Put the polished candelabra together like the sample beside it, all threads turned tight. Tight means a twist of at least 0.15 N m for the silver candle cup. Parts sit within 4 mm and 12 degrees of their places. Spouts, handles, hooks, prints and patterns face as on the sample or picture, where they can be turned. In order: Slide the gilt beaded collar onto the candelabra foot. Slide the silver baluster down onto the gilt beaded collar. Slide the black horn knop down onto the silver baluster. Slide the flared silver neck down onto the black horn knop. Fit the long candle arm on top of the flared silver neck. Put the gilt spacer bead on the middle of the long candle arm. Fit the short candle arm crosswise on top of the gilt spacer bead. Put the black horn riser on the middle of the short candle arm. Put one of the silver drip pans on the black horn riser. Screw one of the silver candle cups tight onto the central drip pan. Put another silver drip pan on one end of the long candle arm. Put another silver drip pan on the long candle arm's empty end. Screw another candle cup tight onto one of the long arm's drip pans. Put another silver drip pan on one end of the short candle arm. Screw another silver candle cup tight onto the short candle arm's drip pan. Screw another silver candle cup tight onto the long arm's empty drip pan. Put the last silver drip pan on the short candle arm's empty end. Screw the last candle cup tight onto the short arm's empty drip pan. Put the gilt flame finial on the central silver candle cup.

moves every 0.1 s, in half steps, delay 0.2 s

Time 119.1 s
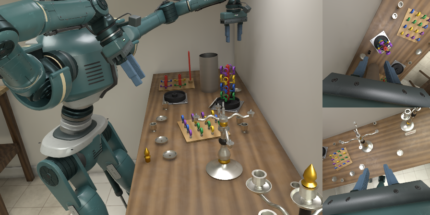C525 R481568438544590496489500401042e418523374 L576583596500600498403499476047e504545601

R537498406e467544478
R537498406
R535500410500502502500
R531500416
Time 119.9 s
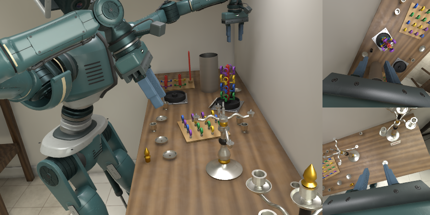C525 R494568400542591496489501401042e408538367 L577583597500600500403500477047e504545601

hold
hold
hold
hold
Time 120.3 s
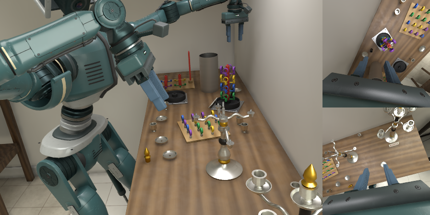C525 R495567398542591495488500401042e408538367 L577583597500600499403500477047e504545601

B499502500
B497508500
B495517500
B493524499
B492527499
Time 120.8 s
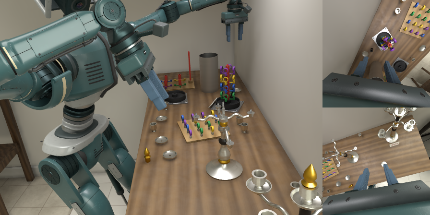C525 R495568402542591496488501401042e408538371 L577583600500600500403500477047e504545604

B491527499
B492523500
B495516500
B498507500
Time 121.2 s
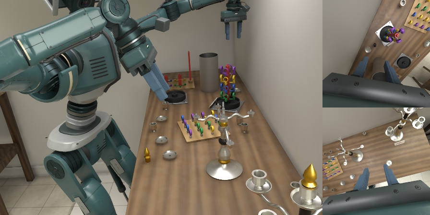C525 R496567414542591495488500401042e409538383 L579584613500600499403500477047e505545616

R500502496
R498502496500500500500
hold
hold
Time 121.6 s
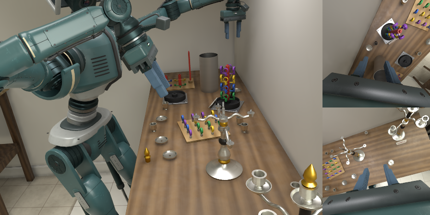C525 R496568416542591495488500401042e409538385 L579583614500600500403500477047e505545618

hold
hold
L500534500
L500570500
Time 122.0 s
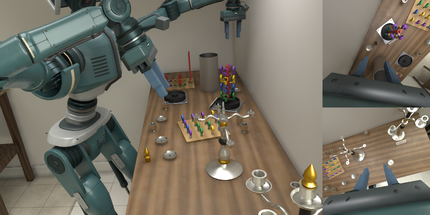C525 R496567416542591495488500401042e409538385 L579583614500600499403500477047e505545618

L500592500
L500600498
L500604498
L500602498
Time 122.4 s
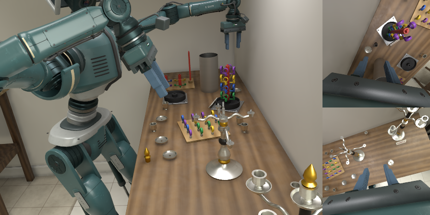C525 R496567416542591495488500401042e409538385 L579602614500600499403499477047e504551621

L500602500
L500602500
L502598498
L502588498e515520487
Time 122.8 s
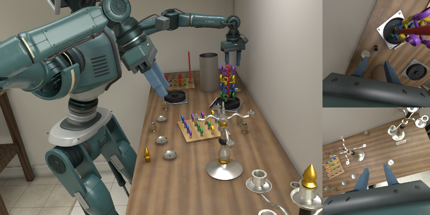C525 R496567416542591495488500401042e409538385 L579626614499600499403499477047e505558621

L500568498e511512487
L500546500e509512489
L500522500
L500506500
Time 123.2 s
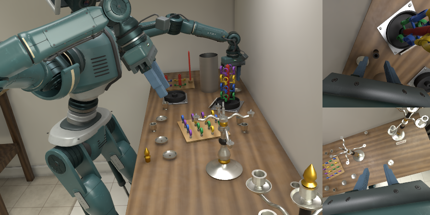C525 R496567416542591495488500401042e409538385 L579642614499600499403499477047e508562618

hold
hold
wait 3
L500522500
L500542500502502500500
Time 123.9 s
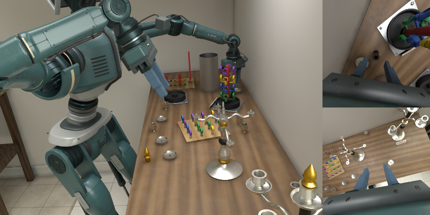C525 R496567416542591495488500401042e409538385 L579642614500600499403500477047e508562618

L500542500
L500532500
L500524500
L500518500
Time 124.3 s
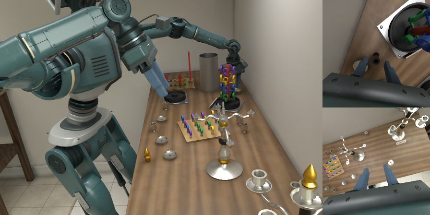C525 R496567416542591495488500401042e409538385 L579651614500600500403500478047e510566615

L500510500
hold
hold
L500500500500500500460
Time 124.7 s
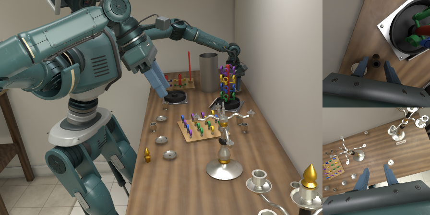C525 R496567416542591495488500401042e409538385 L579653614500600500403500478047e510567614

L500500500500500500460
L500500500500500500460
L500500500500500500466
hold
hold
